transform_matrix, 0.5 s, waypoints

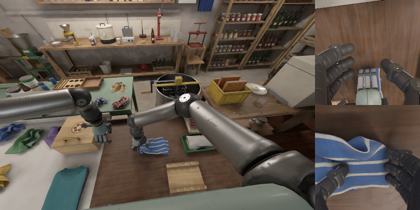R 453 76 18, 1 0 -100, -1 100 0, 54, tips 0 -38 145, 23 35 146, 0 33 146, -23 36 146. L 466 258 186, 0 0 -100, 98 -18 0, 40, tips 0 30 145, 23 -28 147, 0 -28 147, -23 -28 147. Base. Camera 135 -7 777, 68 -8 -73, -11 -99 0
right matrix: -1.000 -0.011 0.008 0.453 -0.011 1.000 0.000 0.076 -0.008 0.000 -1.000 0.018; gripper: 0.054; thumb: 0.000 -0.038 0.145; index: 0.023 0.035 0.146; middle: 0.000 0.033 0.146; ring: -0.023 0.036 0.146
left matrix: 0.177 0.984 -0.005 0.466 0.984 -0.177 -0.003 0.258 -0.004 -0.004 -1.000 0.186; gripper: 0.040; thumb: 0.000 0.030 0.145; index: 0.023 -0.028 0.147; middle: 0.000 -0.028 0.147; ring: -0.023 -0.028 0.147
base: 0.000 0.000 0.000

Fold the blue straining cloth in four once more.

right matrix: -1.000 -0.012 0.008 0.453 -0.012 1.000 0.000 0.083 -0.008 0.000 -1.000 0.015; gripper: 0.069; thumb: 0.000 -0.047 0.145; index: 0.023 0.040 0.146; middle: 0.000 0.039 0.146; ring: -0.023 0.038 0.147
